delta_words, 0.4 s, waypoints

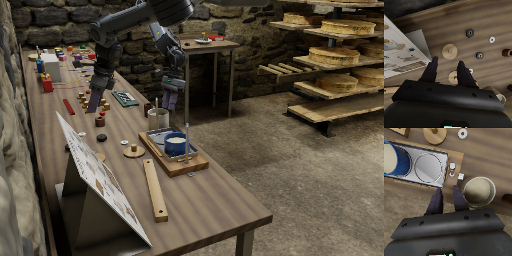R -96 511 1358, -22 94 -24, -75 0 67, 27. L -337 417 1105, -33 94 0, -1 0 100, 47. Base. Camera 653, 1 41 91, 100 -1 0

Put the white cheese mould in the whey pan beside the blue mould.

R left 19 up 1 away 44 cw 6 L left 9 up 8 near 52 ccw 8 open 3 B500500500
